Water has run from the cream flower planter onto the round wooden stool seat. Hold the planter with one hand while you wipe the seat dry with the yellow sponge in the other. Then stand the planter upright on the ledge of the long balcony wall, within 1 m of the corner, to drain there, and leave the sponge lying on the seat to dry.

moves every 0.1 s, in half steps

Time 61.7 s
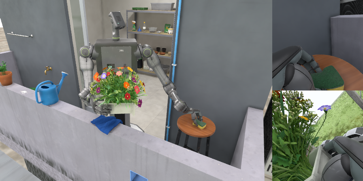C526 R458652512599510488488499401090t518495648i525607651m505598650r485602645l467606630e396700613 L633732575540588474425515435039t519477649i525420650m505421650r485422645l467426630e580689656

L498500500
Rr500503500 L482500499
L460502500
L439502499
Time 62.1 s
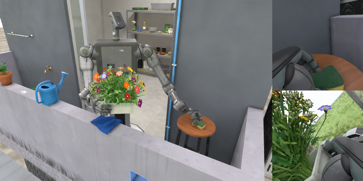C526 R458652512599510488488499401090t518495648i525607651m505598650r485603645l467606630e396700613 L631731574541587473425515435039t519477649i525420650m505420650r485420645l467426630e579690656

Rr500497500 L427504499
R498498502r500494500 L421504500
L419504500
Rr500503500 L419504502r500502499
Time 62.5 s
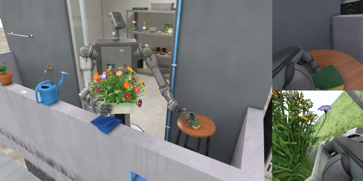C526 R458652512599510488488499401090t518495648i525607651m505598650r485599645l467606630e396700613 L619732574541587473425515435039t519477649i525420650m505420650r485419645l467426630e570694656

L419506502
L418504506r500502499
Rr500499500 L420504510r500501500
Rr500496500 L428504524r500501500
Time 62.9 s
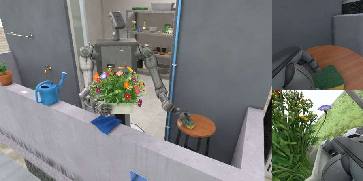C526 R458652512599510488488499401090t518495648i525607651m505598650r485602645l467606630e396700613 L607732575541587473425515436039t519477649i525420650m505420650r485419645l467426630e559699656

L440504538
Rr500502500 L466504552
L495504558
L529504553
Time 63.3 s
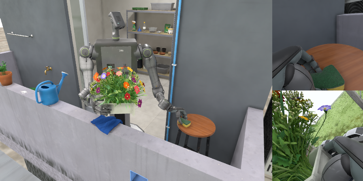C526 R458652512599510488488499401090t518495648i525607651m505598650r485602645l467606630e396700613 L602732582541587473425515436039t519477649i525420650m505421650r486420645l467426630e553701662

Rr500498500 L553504538
R500498502r500496500 L570502517
L578502495
Rr500503500 L582502480
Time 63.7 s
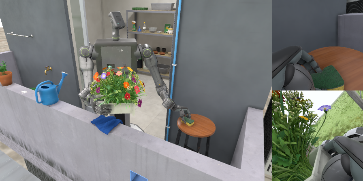C526 R458652512599510488488499401090t518495648i525607651m505598650r485599645l467606630e396700613 L613732584540588473425515435039t519477649i525420650m505421650r486421644l467426630e562698666

L582502468
L583500462
Rr500497500 L581500460
Rr500495499 L579500461
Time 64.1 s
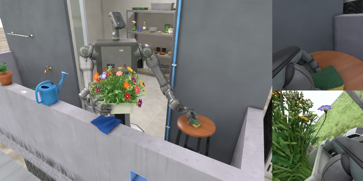C526 R458652512599510488488499401090t518495648i525607651m505598650r485601645l467606630e396700613 L625732579540588474425515435039t519477649i525420650m505421650r485420645l467426630e573693661

L572498464
Rr500503500 L553498473
hold
hold
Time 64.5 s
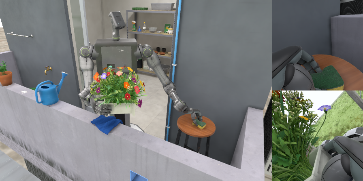C526 R458652512599510488488499401090t518495648i525607651m505598650r485602645l467606630e396700613 L633732575540588474425515435039t519477649i525420650m505421650r485419645l467426630e580689656

Rr500499500
Rr500496500
hold
Rr500502500
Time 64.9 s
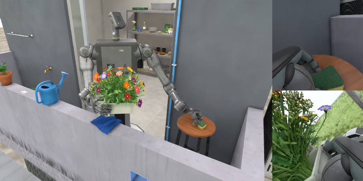C526 R458652512599510488488499401090t518495648i525607651m505598650r485600645l467606630e396700613 L633732575540588473425515435039t519477649i525420650m505421650r485419645l467426630e580689656

Lt499496499i500498500m500497500r500496500l499494502
Lt499506499i500487500m500486500r500486500l499484502
Rr500498500 Lt499513499i500479500m500482500r500482500l499472500
Rr500495500 Lt500513499i500481499m500481499r500481499l498475498
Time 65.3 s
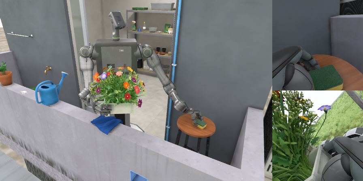C526 R458652512599510488488499401090t518495648i525607651m505598650r485601645l467606630e396700613 L634732574540588473425515435063t518486648i525404650m505405650r485404645l466404632e580689656

Lt500511500i500487499m500485499r500489499l501484498
Rr500503500 Lt500508499i500496499m500493499
Lt499506500m500499500r500499500
Lm500501500r500499500l501499500
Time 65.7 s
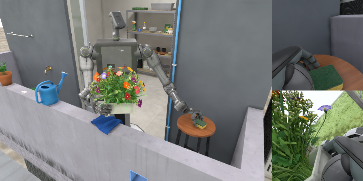C526 R458652512599510488488499401090t518495648i525607651m505598650r485603645l467606630e396700613 L634732574540587473425515435080t519494648i525397649m505396649r485396644l467394630e580689656

Rr500498500 L498488502t499507499i500496500m500497500r500496500l500496499
Rr500494500 L498476500t498511499i500492500m500493500r500493500l500493497
L495454491500502502500t499512499i500490500m500490500r500490500l500491496
Rr500503500 L489434478497506504500t500508500i500489500m500489500r500489500l500491496
